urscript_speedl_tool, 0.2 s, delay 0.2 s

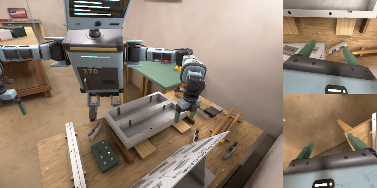R -606 485 516, 0 100 -1, 96 0 29, 110. L 256 492 551, -1 100 -1, 91 1 41, 90. Base. Camera 643, 3 54 84, 100 -6 0

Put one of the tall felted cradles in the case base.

speedl(in_tool([0.000, 0.000, 0.000, 0.00, 0.00, 0.00]), a=5) # right
rq_move(0) # right
speedl(in_tool([0.000, 0.000, 0.000, 0.00, 0.00, 0.00]), a=5) # left
rq_move(46) # left
set_base([0.028, 0.144, -0.13])
